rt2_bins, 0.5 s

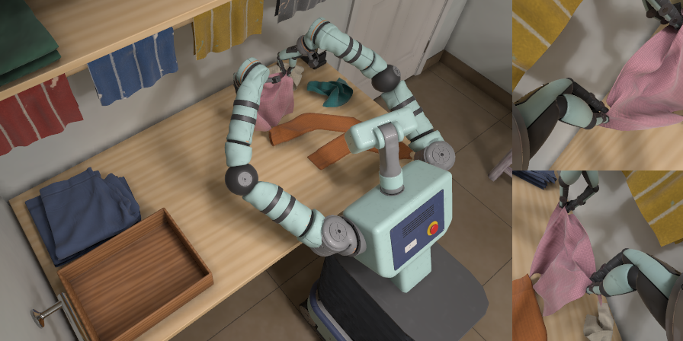R 664 -2 1058, 0 0 -100, 84 55 0, 0, tips 12 32 106, 18 41 105, 2 43 106. L 674 170 1053, 2 0 -100, -98 17 -2, 0, tips 12 -32 105, 19 -41 105, 4 -39 105. Base. Camera -118 731 2052, 44 -35 -83, -60 -80 2

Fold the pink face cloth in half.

0 129 165 138 128 128 162 255 128 128 128 128 128 128 128 128 128 121 171 140 127 130 157 255 128 128 128 128 128 128 128 128 128 128 128 128
